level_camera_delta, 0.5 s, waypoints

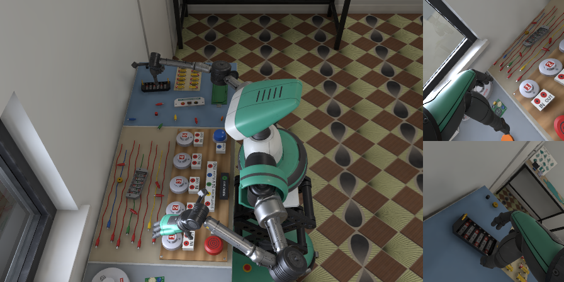R -349 1477 1686, 1 100 -2, -15 2 99, 71, tips 15 4 125, 24 90 126, 6 90 125, -10 40 66, -21 39 60. L -177 1318 688, 0 100 0, 95 0 -31, 96, tips 15 12 123, 21 -106 124, 4 -106 125, -13 -107 122, -28 -104 102. Base. Camera 1563, -3 77 64, 100 4 0

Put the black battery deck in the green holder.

R489510514502511501501t500500500i500500500m500500500r500500499l500500500 L500500500500500500500 B500500500
